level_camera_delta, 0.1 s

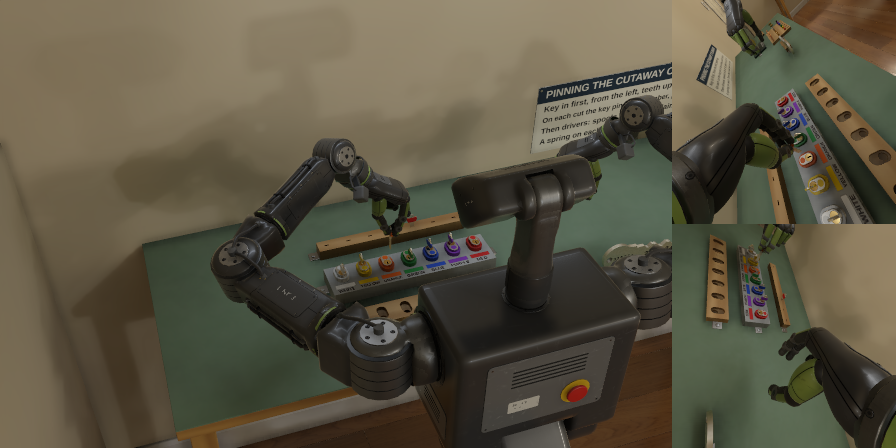R 451 1041 1382, 1 100 0, -95 1 32, 50, tips 15 14 124, 24 79 125, 6 79 125, -10 40 66, -21 39 60. L 72 1064 1305, 2 100 -1, -96 2 -29, 0, tips 15 -40 124, 23 -53 126, 6 -53 125, -10 -42 56, -22 -42 51. Base. Camera 1998, -2 63 78, 100 4 0

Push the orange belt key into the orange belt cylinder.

R500500500500500500499t500500500i500501500m500500500r500500500l500500500 L495516497504502498500t502482493i499511495m499508496r500500500l501501501 B500500500
